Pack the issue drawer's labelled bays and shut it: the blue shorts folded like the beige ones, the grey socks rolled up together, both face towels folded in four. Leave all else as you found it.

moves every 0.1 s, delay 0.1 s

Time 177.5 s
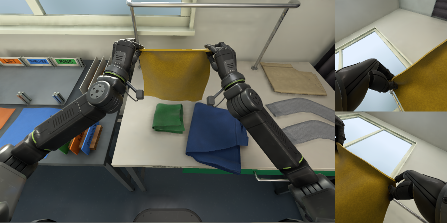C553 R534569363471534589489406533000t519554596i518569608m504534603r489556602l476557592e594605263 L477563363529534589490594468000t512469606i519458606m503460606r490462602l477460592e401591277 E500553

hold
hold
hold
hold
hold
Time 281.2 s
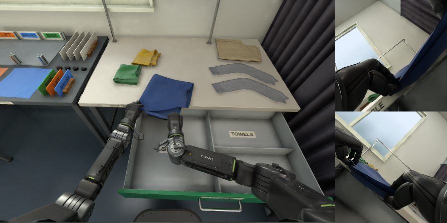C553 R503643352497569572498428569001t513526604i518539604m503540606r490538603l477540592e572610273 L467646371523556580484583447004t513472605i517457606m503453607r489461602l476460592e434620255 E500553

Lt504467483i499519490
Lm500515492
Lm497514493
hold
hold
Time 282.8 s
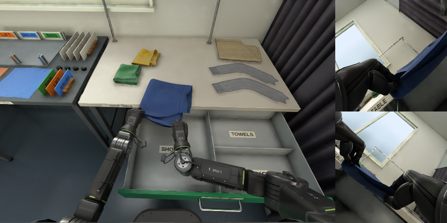C553 R508644342492561579493421561001t513526604i518539604m503540606r490538603l477540592e579611267 L470645359518562577486579440000t514470604i518457606m504458607r489462602l476460592e439623242 E500553

R508501478496496500500 L505500474496498501500
R508502479496496500500e517494494 L506501474496498501500
R508502479496496499500 L506502474497498501500
R508504479496497499500 L506503474497498500500
R508504479496497499500 L506504474497498500500
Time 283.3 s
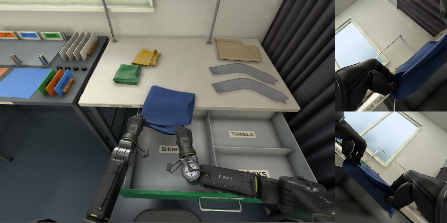C553 R511645333488566574489425565001t514526604i518539604m503540606r490538603l477540592e586609263 L472645348515566574486575435000t514470604i518457606m504458607r489462602l476460592e444623230 E500553

R507505479496496499500 L506505474496498501500
R508505479496496499500 L506505474496498501500
R507506480496496499500 L505506475496498501500
R507507480496497499500 L505507475496498500500
R506508480496497499500 L505508475495498501500
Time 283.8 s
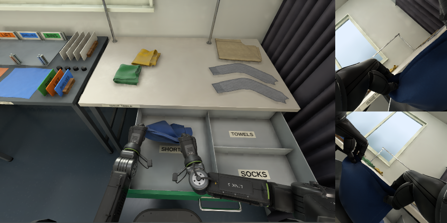C553 R514648325485570569485429569001t514526604i518539604m503540606r490538603l477540592e592607260 L474648337512570570488571431000t514470604i518457606m504458606r489462602l476460592e449622220 E500553

R506508480495497499500 L505507476495498501500
R506509480494497499500 L505508476494498501500e509494481
R506509480492498498500 L505509477493498501500
R506511481491498497500e509495497 L505511478491499501500
R505512481490498497500e508495498 L504512478489499501500e502495486
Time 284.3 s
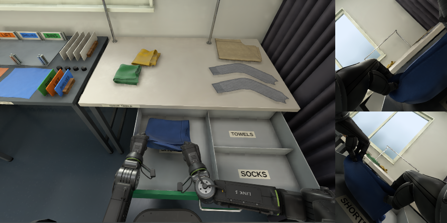C553 R516652317484576563481435574001t514526604i518539604m503540606r490538603l477540592e596606256 L476652328509576564489565425000t514470604i518457606m504458606r489462602l476460592e454619211 E500553

R505514481489498497500 L504513479488499501500e500496488
R504515482488498497500 L504514479487499502500e497496490
R503513485489498497500 L503512483489499502500e497497493
R502508490 Le497499496
hold
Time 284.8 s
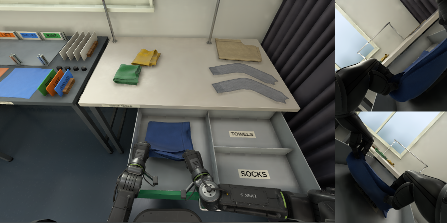C553 R518658310485586550476448582001t514526604i518539604m503540606r490538603l477540592e599604255 L478658319507586551489551415000t514470604i518457606m504458606r489462602l476460592e454618207 E500553

R500501498499500499500
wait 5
L499499500
hold
hold
hold
R500504496497500499500 L500505495497500500500
R501509492494500498500 L501510492494500500500e492500500
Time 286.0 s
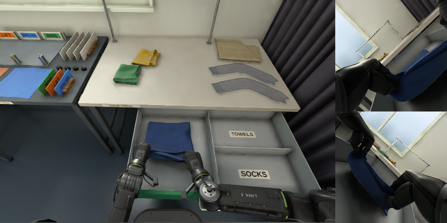C553 R518659309486587548476450583001t514526604i518539604m503540606r490538603l477540592e599604255 L478658319506587550488550414000t514470604i518457606m504458606r489462602l476460592e454618206 E500553

R501513490492500498500 L502515489492500501500e488501502
R502515489491500497500 L502516490491500501500e485502504
R502516490490500497500 L502516490490500501500e487503505
R502516490489500497500 L502516491489500501500e486503507
R501517492489500497500 L502516491488500502500e484504510
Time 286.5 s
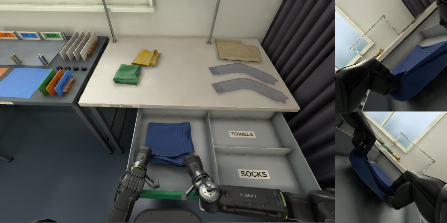C553 R519664305489591539474460588001t514526604i518539604m503540606r490538603l477540592e599604255 L479664315506591540488541409000t514470604i518457606m504459606r489462602l476460592e450618207 E500553

R501517492488500496500 L501516493488500502500e481505514
R501517493488500496500 L501515494487500502500e479506517
R501517494487500496500 L502515494486500501500e478506520
R501518495486500496500 L501516495485500502500e478505524
R501517496486500496500 L501515496486500502500e479504525
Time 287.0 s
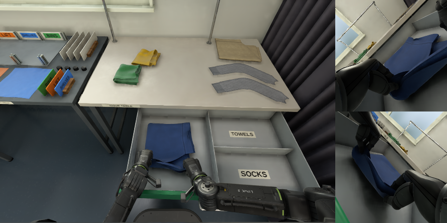C553 R520672302493597523473476593000t514526604i518538604m503539606r490538603l477540592e598604257 L480671312503597524488524404000t514470604i518457606m504459606r489462602l476460592e443620213 E500553

R500511497490500497500 L500510497490500501500
hold
L500501498497501500500
R500500499
R500500499
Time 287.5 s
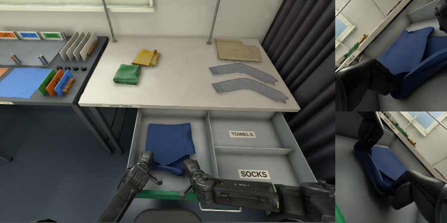C553 R520676300497599510472489595000t514526604i518538604m503539606r490538603l477540592e596605259 L480675310502599511487511401000t514470605i518457606m504459606r489462602l476460592e438621219 E500553

L500500500500500500500
hold
Lt503468484
Rt501521492i499492496m501498497r499506501l499504500 L499500499t502478490i498511495m500503496r499494501l499495501
Rt500503499i500510501m500510501r499515501l497515501 Lt500498498i499494500m499487501r499486502l498487501e494500503
Rt499491501i500520502m500521500r499523500l498521501 Lt499513500i500485500m500480499r500475502l500478500
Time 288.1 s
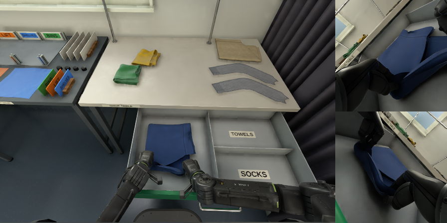C553 R520677301497599510472489596001t514526604i518539604m503540606r490540603l477541592e596605259 L480675310501599510487510401000t514470605i518457606m503458606r489461602l476459592e437621220 E500553

Rt498488501i499520501m500519500r500517499l501519499 Lt499516501i501483500m500482500r501484500
Rt499488501i498516500m500513499r501509499l502511499 Lt499517500i501484499m500489499r501493499l501490499
Rt500495500i499508499r501504499l502505499 Lt500507500i500492500m500496500r501496498l501495499
L500500499t500502500
Ri500501500 Lt500498500
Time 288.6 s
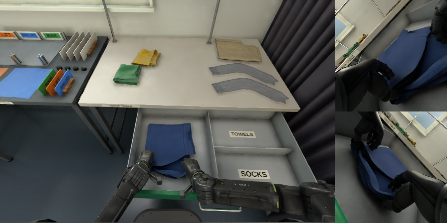C553 R520676301497599510472489596034t513516604i517562605m503562605r490562602l477564592e596605259 L480675310501599510487510401036t513486604i518437605m503437605r490440602l476437592e436621220 E500553

Li500501500r500499500
hold
Le497500502
L500500499e494500503
R500500499 L500500498e494500503
R500500498
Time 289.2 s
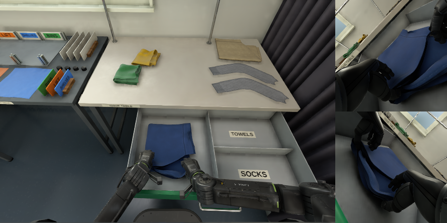C553 R520676301497599510472489596035t513515604i517563605m503562605r490563602l477564592e596605259 L480675310501599510487510401035t513484604i518437606m503437606r490437602l477435592e435621221 E500553

L499500498
L499500497
R500499498
L500500496
R500498498 L500499495
